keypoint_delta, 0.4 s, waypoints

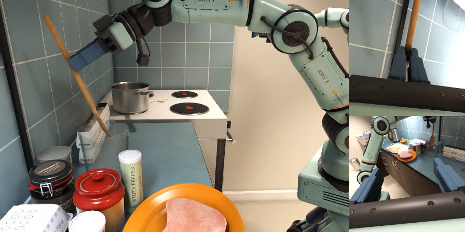R 371 13 1042, -52 11 -85, -86 -1 52, 94. L -211 66 539, -78 52 -34, 42 5 -90, 11. Camera 1274, 0 33 94, 100 0 0

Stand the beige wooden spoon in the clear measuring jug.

R500500500 L489579491508522518516522498
